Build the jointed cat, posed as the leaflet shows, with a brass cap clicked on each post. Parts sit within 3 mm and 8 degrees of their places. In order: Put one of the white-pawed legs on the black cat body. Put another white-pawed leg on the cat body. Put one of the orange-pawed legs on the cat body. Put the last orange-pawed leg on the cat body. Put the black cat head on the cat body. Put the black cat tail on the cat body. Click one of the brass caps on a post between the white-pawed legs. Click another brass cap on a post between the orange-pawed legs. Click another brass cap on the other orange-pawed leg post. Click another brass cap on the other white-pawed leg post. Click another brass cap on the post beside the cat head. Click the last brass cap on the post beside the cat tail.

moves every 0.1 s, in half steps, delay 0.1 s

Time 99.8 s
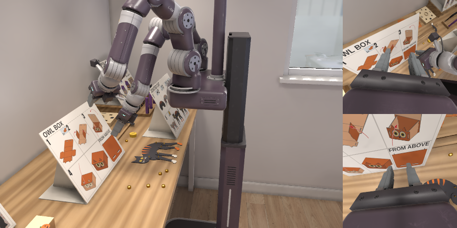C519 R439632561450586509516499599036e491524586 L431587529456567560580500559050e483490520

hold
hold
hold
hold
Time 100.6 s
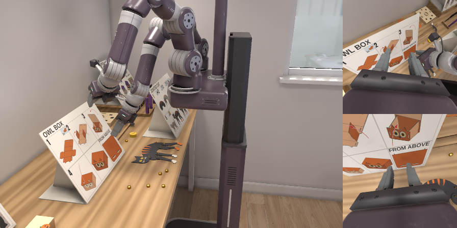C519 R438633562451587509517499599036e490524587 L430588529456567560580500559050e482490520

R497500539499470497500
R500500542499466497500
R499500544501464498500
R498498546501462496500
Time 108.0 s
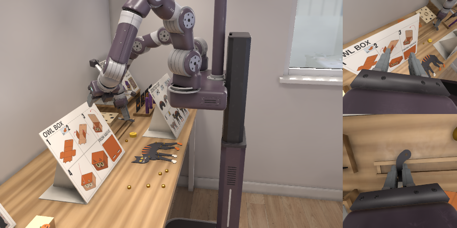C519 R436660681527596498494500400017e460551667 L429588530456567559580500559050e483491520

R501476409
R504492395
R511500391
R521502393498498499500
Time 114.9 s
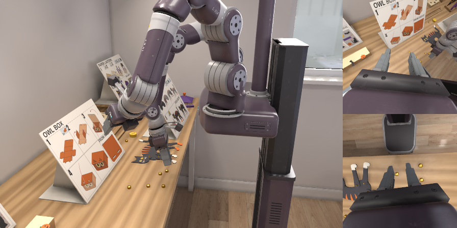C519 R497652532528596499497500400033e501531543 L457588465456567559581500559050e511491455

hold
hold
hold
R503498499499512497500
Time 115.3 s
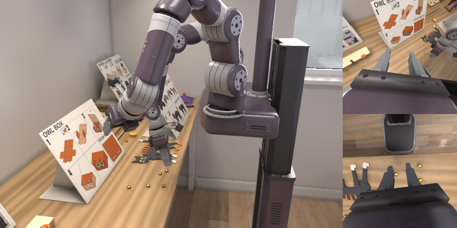C519 R497652531527596500497501400033e501531543 L458588463456567560581500559050e511491455

R504498495498524493500
R505498493499530491500
R505498493497534490500
R502498494497536490500
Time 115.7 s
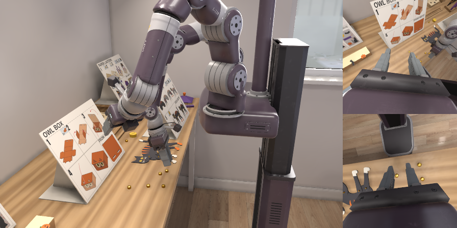C519 R497652530531595495483500401033e500531544 L458588464456567560581500559050e511491455

R504500495497536490500
R505500493495536490500
R505500493494536492500
R503500492494536492500
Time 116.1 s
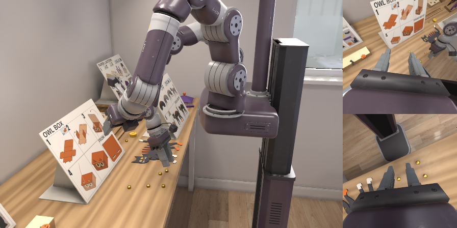C519 R498652529535592484458501409033e498533547 L458588464456567560581500559050e511491455

R503500492494536492500
R502502494492536493500
R500502494492536493500
R500500494492536493500
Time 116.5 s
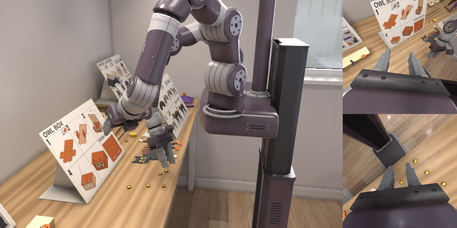C519 R498653527534589469433500426033e497535552 L458588464456567560581500559050e511491455

R500500494491536495500
R501502492491536495500
R500502494491536495500
R500502494491536497500
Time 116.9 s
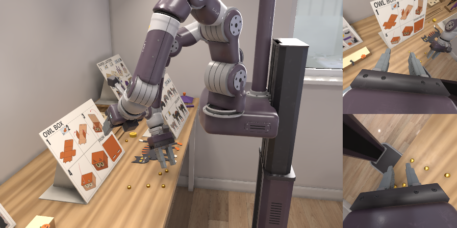C519 R498654525529586458418500443033e498536555 L458588464456567560581500559050e511491455

R498502493491536497500
R498502495491536497500
R498500495491536497500
R498500493490536499500
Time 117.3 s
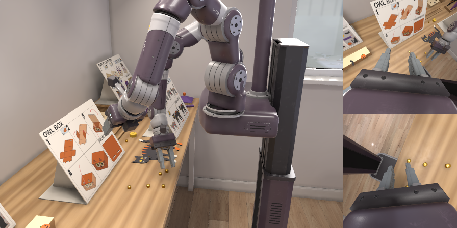C519 R497654524519582446406500467033e500539559 L458588464456567560581500559050e511491455

R498502495489536500500
R498502495489536500500
R497502497489536500500
R497502497489536500500
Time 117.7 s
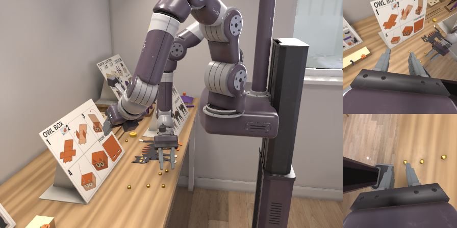C519 R497655522504578437400500493033e503541561 L458588464456567560581500559050e511491455

R499504497489536500500
R497506497489536502500
R496506499490536503500
R496514499492530504500e507524487
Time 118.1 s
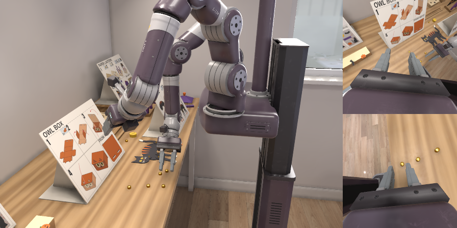C519 R495656521487572432402500519033e508545562 L458588464456567560581500559050e511491455

R500520500495520502500
R502514501497510501500
hold
R501500503
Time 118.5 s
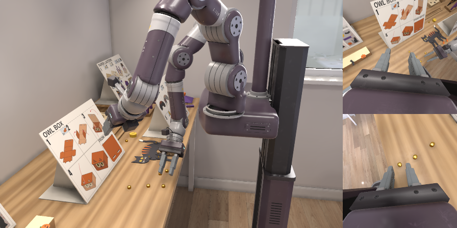C519 R495659520475570433406500535033e509549560 L458588464456567560581500559050e511491455

hold
R501500498
R497508480
R491518461
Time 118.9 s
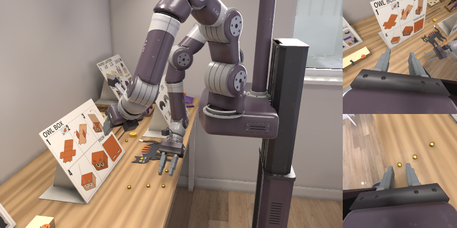C519 R494660520475570433406500535033e509550559 L458588464456567560581500559050e511491455

R491522459
R492520469
R497516484
R499510497
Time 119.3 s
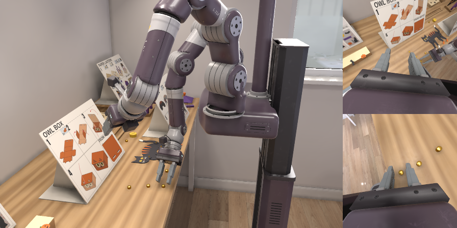C519 R492664512475570433406500535033e510554553 L458588463456567560581500559050e511491455

R501508503
R501506503
R502504501e509508503
R502502501e513506505 Le500502500
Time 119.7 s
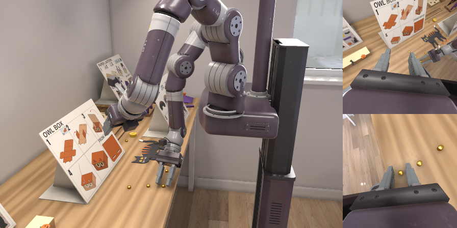C519 R492666512475570433406500535033e509557553 L458588464456567560581500559050e511491455

hold
hold
hold
R502500501497500501467
hold
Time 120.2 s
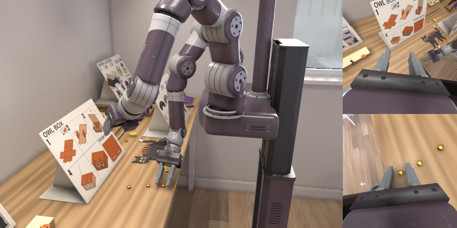C519 R492667512475570433406500535033e511557553 L458588464456567560581500559050e511491455

R504500501500500500500
hold
R501498503
R501498503
hold
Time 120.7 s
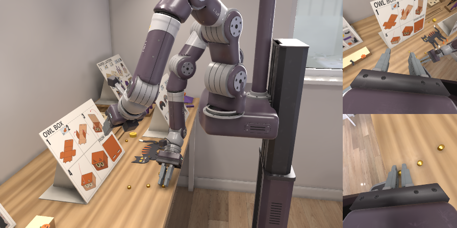C519 R492667512475569432406500535014e511557553 L458588464456567560581500559050e511491455

hold
R503476503500502500500
R500456513500504500500
R495450545500512500500e492450527 Le498500499
R489456579500522500500e483458549 Le500500500
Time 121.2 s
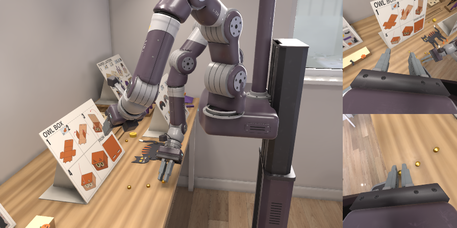C519 R492660516472570434408500539014e511550556 L458588464456567560581500559050e511491455

R485466601499528502500
R484478609500532500500e485482577 Le502500501
R483488613500534500500e487490584
R483492613500534500500e494496589 Le500498500
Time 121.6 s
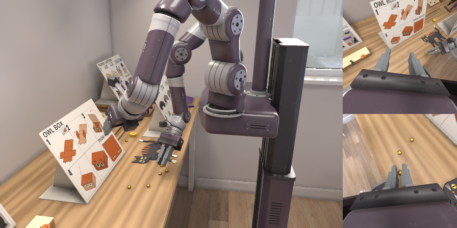C519 R489655535461569439416500555014e508546567 L458588464456567560581500559050e511491455

R485498614502532501500
R484500615502532501500
R484504615502534501500
R486506616502534501500
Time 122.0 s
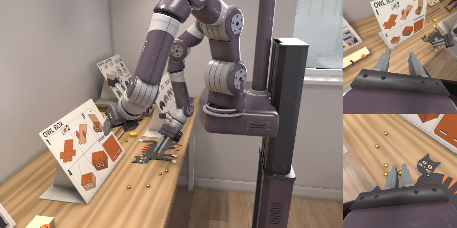C519 R486654558448569450431500572014e509545587 L458588464456567560581500559050e511491455

R487512614502534501500
R488518606501530498500
R492528571501520498500
R495534537502510501500
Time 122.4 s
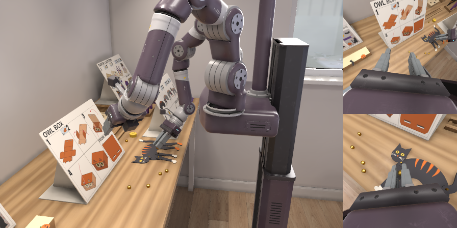C519 R483657580438569462448501585014e514548603 L458588464456567560581500559050e511491455

R499524515502506501500
hold
hold
hold
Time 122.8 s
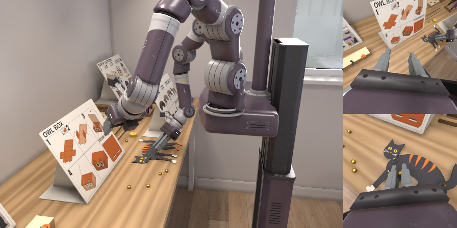C519 R482662582437569465451500587014e515552606 L458588464456567560581500559050e511491455

hold
hold
R503504497
R505508493
R504508495
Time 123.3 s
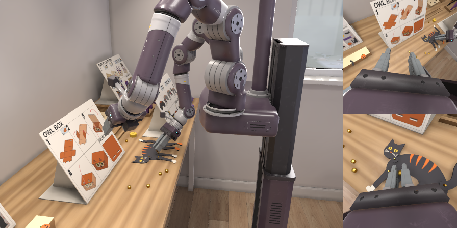C519 R483662582437569465451500587014e515553606 L458588464456567560581500559050e511491455

R503506499
R502504501
R502504501
R502504501
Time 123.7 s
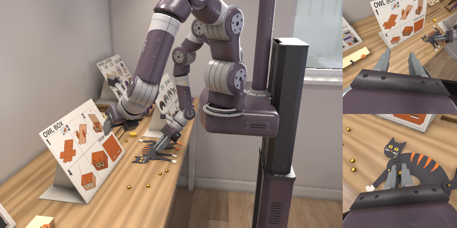C519 R483664581437569465451500587014e515555606 L458588464456567560581500559050e511491455

R502504501
R502504501
R502504501
R502504501
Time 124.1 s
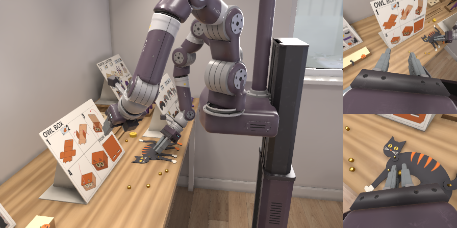C519 R483665581437569464451500587014e515556606 L458588464456567560581500559050e511491455

R502508501
R502510501
R500510500
R500510500
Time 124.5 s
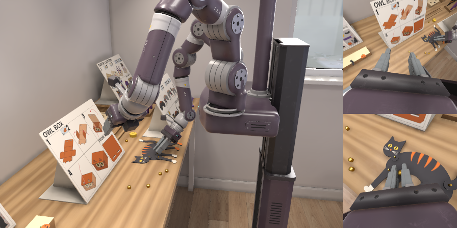C519 R483665581436569464451500587014e515557606 L458588464456567560581500559050e511491455

hold
hold
R502502501
R502500501501500498510
R502498501501500498508
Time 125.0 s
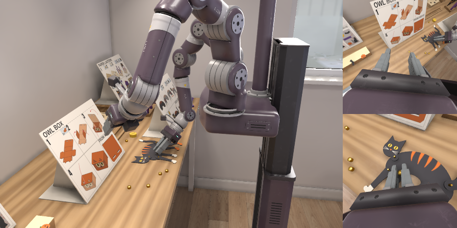C519 R483666581437569464451500587014e515557606 L458588464456567560581500559050e511491455

hold
hold
R503496499
R501478498
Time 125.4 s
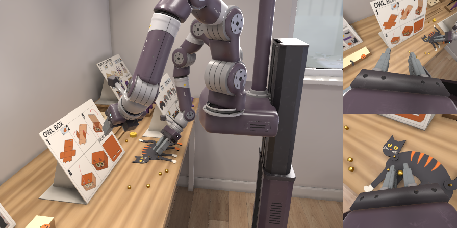C519 R483666581437569465451500587022e514556606 L458588464456567560581500559050e511491455

R503458497500498500500
R512450479500486500500
R519454458500474500511
R526470446499466502500
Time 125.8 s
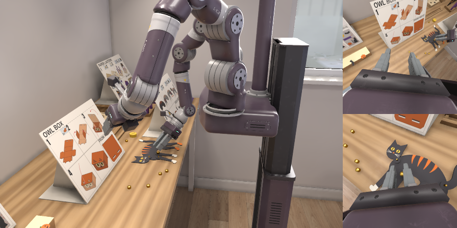C519 R484659580439570463448500585022e515549605 L458588464456567560581500559050e511491455

R527484442497464501500
R529492442498462499500
R529496442500462500500
R529500442500462500500
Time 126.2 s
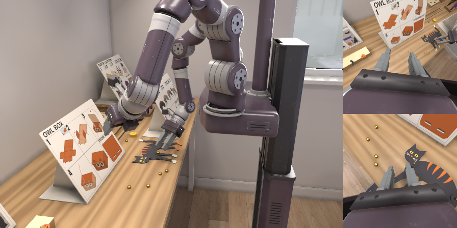C519 R489654568450570449428500570033e513545601 L458588464456567560581500559050e511491455

R530502441498462499500
R531504443498462499500
R530506447498464499500
R523516459500472500500
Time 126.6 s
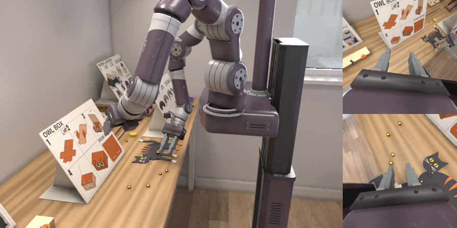C519 R495655556466570437412500548033e509546595 L458588464456567560581500559050e511491455

R516524474499482502500
R508518488
hold
hold
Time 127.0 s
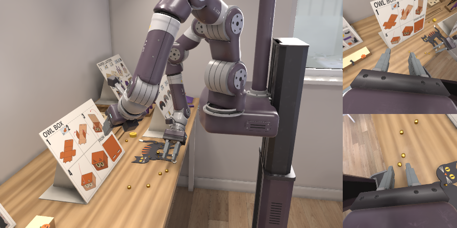C519 R498659550475569433406500535033e507550591 L458588464456567560581500559050e511491455

hold
R495508479
R490518458
R490522456501498498500
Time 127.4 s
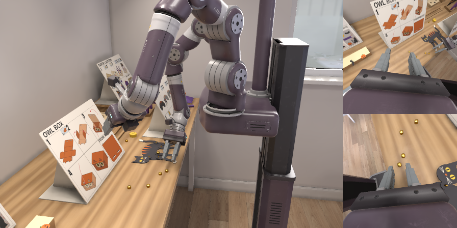C519 R497660548474569433406500535033e506551589 L458588464456567560581500559050e511491455

R492520468
R495516483
R501512496
R504508501
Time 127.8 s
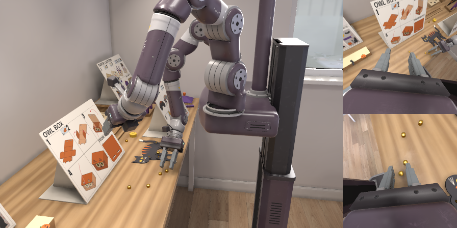C519 R495664541476570433406500534033e504555581 L458588464456567560581500559050e511491455

R502506501
R502504501
R502504501
hold
